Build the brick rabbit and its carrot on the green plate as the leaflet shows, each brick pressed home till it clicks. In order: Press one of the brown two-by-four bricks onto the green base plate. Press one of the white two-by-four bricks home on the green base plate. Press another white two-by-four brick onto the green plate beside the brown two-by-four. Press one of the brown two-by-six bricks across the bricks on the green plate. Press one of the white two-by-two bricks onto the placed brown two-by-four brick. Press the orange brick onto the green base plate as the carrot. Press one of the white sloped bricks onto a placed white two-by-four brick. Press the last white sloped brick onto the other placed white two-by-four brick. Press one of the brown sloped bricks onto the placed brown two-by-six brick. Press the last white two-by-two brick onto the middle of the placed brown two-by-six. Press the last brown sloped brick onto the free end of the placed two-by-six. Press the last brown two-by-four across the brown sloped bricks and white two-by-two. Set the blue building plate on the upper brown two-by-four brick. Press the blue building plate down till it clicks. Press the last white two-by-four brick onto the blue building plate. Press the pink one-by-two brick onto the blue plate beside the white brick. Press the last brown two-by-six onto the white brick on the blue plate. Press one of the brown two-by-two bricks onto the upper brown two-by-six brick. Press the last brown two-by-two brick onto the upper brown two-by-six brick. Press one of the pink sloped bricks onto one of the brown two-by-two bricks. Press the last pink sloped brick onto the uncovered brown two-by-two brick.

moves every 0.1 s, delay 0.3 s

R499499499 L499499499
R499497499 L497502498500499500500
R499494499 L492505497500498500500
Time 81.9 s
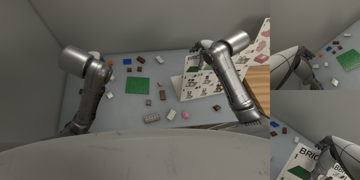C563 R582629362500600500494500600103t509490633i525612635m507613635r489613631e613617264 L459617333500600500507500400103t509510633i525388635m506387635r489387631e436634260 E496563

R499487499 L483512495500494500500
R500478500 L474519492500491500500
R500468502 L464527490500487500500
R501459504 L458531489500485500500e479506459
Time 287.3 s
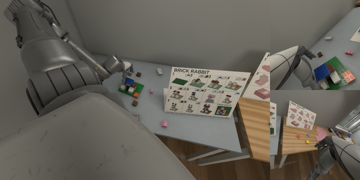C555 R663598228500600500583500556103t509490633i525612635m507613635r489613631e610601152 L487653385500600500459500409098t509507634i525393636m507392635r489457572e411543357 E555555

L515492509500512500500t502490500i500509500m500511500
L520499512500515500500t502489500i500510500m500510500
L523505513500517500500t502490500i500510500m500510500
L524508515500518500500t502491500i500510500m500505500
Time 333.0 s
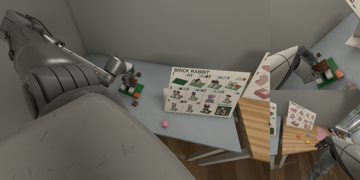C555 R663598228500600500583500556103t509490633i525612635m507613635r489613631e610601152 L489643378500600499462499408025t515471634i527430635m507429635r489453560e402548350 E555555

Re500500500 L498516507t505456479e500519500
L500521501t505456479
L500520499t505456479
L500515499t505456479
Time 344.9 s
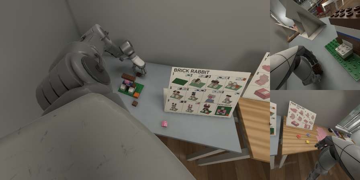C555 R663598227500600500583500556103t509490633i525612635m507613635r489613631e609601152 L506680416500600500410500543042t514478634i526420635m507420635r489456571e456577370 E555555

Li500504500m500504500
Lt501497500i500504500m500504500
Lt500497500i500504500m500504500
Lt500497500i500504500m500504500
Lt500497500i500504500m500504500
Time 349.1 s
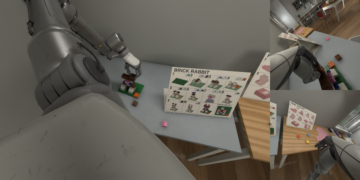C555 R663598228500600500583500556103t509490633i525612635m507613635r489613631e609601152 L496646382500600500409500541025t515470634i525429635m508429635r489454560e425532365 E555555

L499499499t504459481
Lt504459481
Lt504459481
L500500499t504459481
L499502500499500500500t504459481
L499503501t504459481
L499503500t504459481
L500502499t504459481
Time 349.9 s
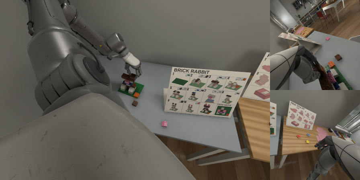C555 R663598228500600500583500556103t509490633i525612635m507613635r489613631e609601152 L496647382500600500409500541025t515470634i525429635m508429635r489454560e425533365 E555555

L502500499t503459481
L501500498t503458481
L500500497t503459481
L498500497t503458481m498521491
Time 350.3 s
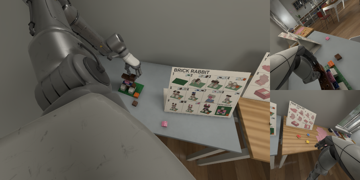C555 R663598228500600500583500556103t509490633i525612635m507613635r489613631e609601152 L495648382500600499409500541025t515470634i525429635m508429635r489454560e425534365 E555555

L497500499t503458481
L497500501t503459481
L499500501t503459481
L501501500t503459481
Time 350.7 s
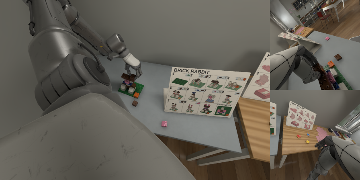C555 R663598228500600500583500556103t509490633i525612635m507613635r489613631e609601152 L496648382500600499409500541025t515470634i525429635m507429635r489454560e425534365 E555555

L501504499t503459481i498522492
L500507498t503458481
L500509498t503458481
L500508498t503458481
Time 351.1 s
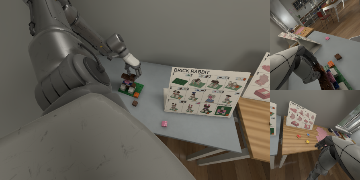C555 R663598228500600500583500556103t509490633i525612635m507613635r489613631e610601152 L496648383500600499409500541025t515470634i525429635m507429635r489454560e425534365 E555555

L499507498t505457480
L499506498499501500500t505457480
L499505498t505457480
L499504498t505457480
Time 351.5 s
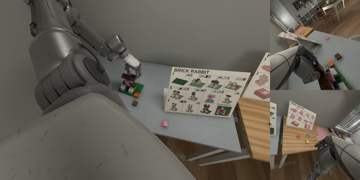C555 R663598228500600500583500556103t509490633i525612635m507613635r489613631e610601153 L496649383500600500409500541025t515470634i527429635m507429634r489454560e426535366 E555555

L499502498t505457480
Lt505458480
Lt505458480
Lt505458480
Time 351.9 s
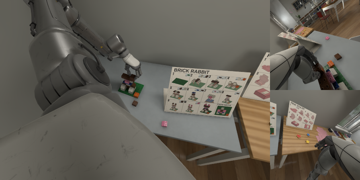C555 R663598228500600500583500556103t509490633i525612635m507613635r489613631e610601152 L496649383500600499409500541025t515470634i527429635m507429635r489454560e426535366 E555555

Lt505458480
Lt505458480
Lt502477493i498511497m499511496
L500501498t500500501i500501500m500501500
Lt500501500i500499500m500499500
L499500499
Lt500499499i500499500m500499500
L499498499i500499500m500499500
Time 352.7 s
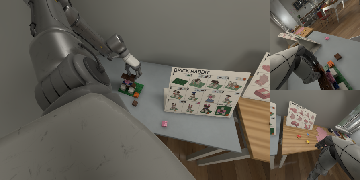C555 R663598228500600500583500556103t509490633i525612635m507613635r489613631e610601152 L496649382500600499409501541027t515472634i527429635m507429635r489454560e426535366 E555555

L499496498t499503500i500495500m500495500r500500501
L499493498t499507500i499491500m500491500r500502505
L500487499t499506500i499494500m500494500r500501506
L500479499t500502500i499498500r500501506
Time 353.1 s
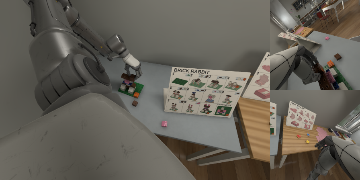C555 R663598228500600500583500556103t509490633i525612635m507613635r489613631e609601152 L496649382500600499409501542030t515474634i527427635m507427635r489454560e426535365 E555555

L500472498r500501506
L500468498
L500474494r500501503
L501485489
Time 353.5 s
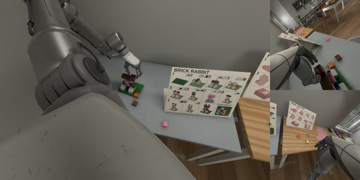C555 R663598228500600500583500556103t509490633i525612635m507613635r489613631e609601152 L495643382500600499409500542043t514479634i526420635m507420635r489456567e424529364 E555555

L501502481500501500500
L502519473
L503531467500501500500
L503537464
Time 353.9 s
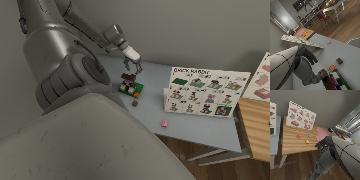C555 R663598228500600500583500556103t509490633i525612635m507613635r489613631e610601152 L496634380500600499409500542042t514479634i526420635m507420635r489457571e422524362 E555555

L503538464501502500500e507526508
L503539463e505529507
L503538465501502499500e503533505
L502538468
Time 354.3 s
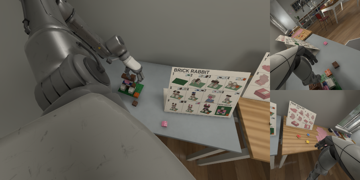C555 R663598228500600500583500556103t509490633i525612635m507613635r489613631e609601152 L497645368500600499410500543042t514479634i526420635m507420635r489457571e423530363 E555555

L501535474500501500500
L501530482500501500500
L501523490
L500515496
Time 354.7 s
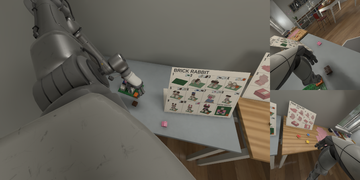C555 R663598228500600500583500556103t509490633i525612635m507613635r489613631e609602152 L498662355500600500411500545042t514479634i526420635m507420635r489457571e424544365 E555555

L499507499501500500500
L499502499
hold
hold
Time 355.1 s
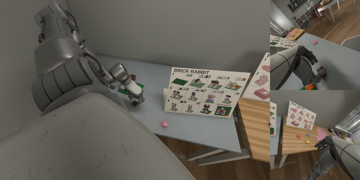C555 R663598228500600500583500556103t509490633i525612635m507613635r489613631e609602152 L499673350500600499411500546042t514479634i526420635m507420635r489457571e425555365 E555555

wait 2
L500502499
L500506499
L500510499
L499512499
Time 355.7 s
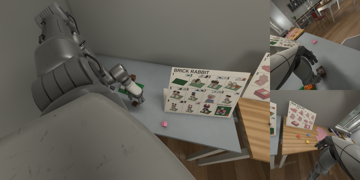C555 R663598228500600500583500556103t509490633i525612635m507613635r489613631e609602152 L499673350500600500411500546042t514479634i526420635m507420635r489457571e424555365 E555555

L499512499
L499510500
L500507499
L500504499
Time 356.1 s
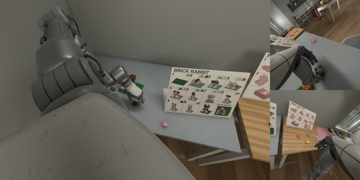C555 R663598228500600500583500556103t509490633i525612635m507613635r489613631e609602152 L499677350500600500411500546042t514479634i526420635m507420635r489457571e425559365 E555555

L499502499
hold
hold
hold
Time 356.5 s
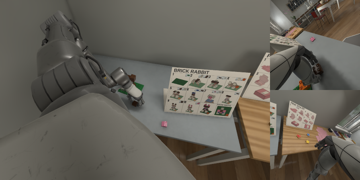C555 R663598228500600500583500556103t509490633i525612635m507613635r489613631e609602152 L499681350500600500411500546042t514479634i526420635m507420635r489457571e425562364 E555555

Lt500497500i500503500m499503500
L500500499t501496500i500504500m499504500
Li500504500m500504500
Lt500497500i500504500m500504500
Lt500497500i500504500m500504500
Li500504500m500504500
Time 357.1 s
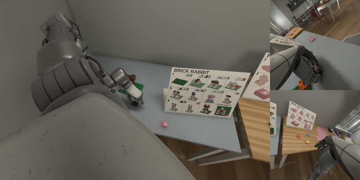C555 R663598228500600500583500556103t509490633i525612635m507613635r489613631e609602152 L499681350500600500411500546036t514476634i526423635m506423635r489457571e425562364 E555555

Lt500497500i500504500m500504500
Lt500501500i500499500m500504500
Lt500492499i499503499m500503499
Lt502474492i498512496m500510495r500499497
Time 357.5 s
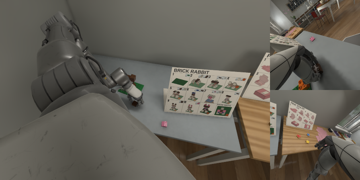C555 R663598228500600500583500556103t509490633i525612635m507613635r489613631e609602152 L499681350500600500411500546029t515474634i526428635m507428635r489457571e425562364 E555555

Lt505459483i498520493m499517492r500500497
Lt505458481i498522492m499520491r500500497
Lt505458481i497523492m499521491r500500497
Lt505459481r500500497
